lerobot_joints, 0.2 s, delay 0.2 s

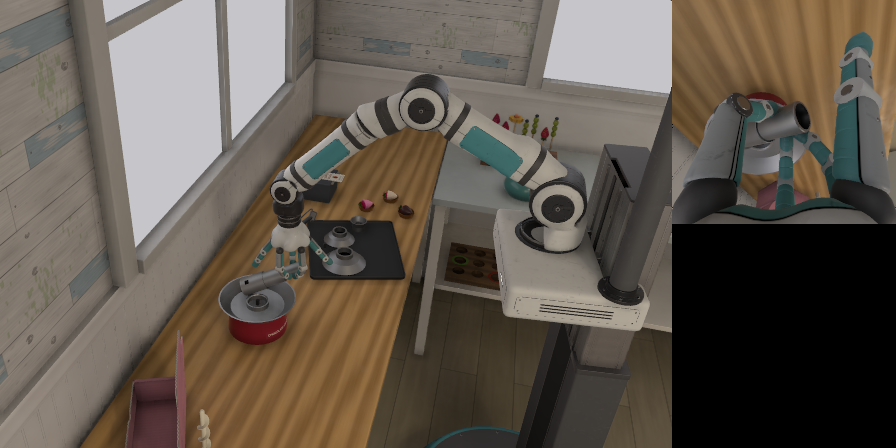R joints 8 55 81 -1 47 -106, 659 -86 932, -7 -1 -100, -16 99 0, 28, tips 0 -25 146, 97 -32 142, 7 19 144, -9 19 144, -99 -32 140. Torso joints 813. Base. Camera 418 1352 2004, 8 -84 -53, -99 -12 5
{"j1.pos": 7.8, "j2.pos": 55.2, "j3.pos": 81.0, "j4.pos": -1.3, "j5.pos": 47.5, "j6.pos": -106.0, "grip.pos": 17, "thumb_x.pos": 0.0, "thumb_y.pos": -25.1, "thumb_z.pos": 146.0, "index_x.pos": 97.3, "index_y.pos": -31.5, "index_z.pos": 141.8, "middle_x.pos": 6.6, "middle_y.pos": 18.5, "middle_z.pos": 144.3, "ring_x.pos": -9.1, "ring_y.pos": 18.6, "ring_z.pos": 144.4, "little_x.pos": -99.2, "little_y.pos": -32.2, "little_z.pos": 140.3, "t1.pos": 812.9, "forward.pos": 0.0, "left.pos": 0.0, "turn_left.pos": 0.0}

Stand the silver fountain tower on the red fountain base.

{"j1.pos": 7.8, "j2.pos": 52.3, "j3.pos": 82.0, "j4.pos": -1.2, "j5.pos": 49.3, "j6.pos": -106.1, "grip.pos": 8, "thumb_x.pos": 0.0, "thumb_y.pos": 4.1, "thumb_z.pos": 127.1, "index_x.pos": 99.8, "index_y.pos": -32.2, "index_z.pos": 140.3, "middle_x.pos": 6.6, "middle_y.pos": -7.5, "middle_z.pos": 131.3, "ring_x.pos": -7.5, "ring_y.pos": -3.4, "ring_z.pos": 133.3, "little_x.pos": -96.0, "little_y.pos": -31.2, "little_z.pos": 142.5, "t1.pos": 812.8, "forward.pos": 0.0, "left.pos": 0.0, "turn_left.pos": 0.0}
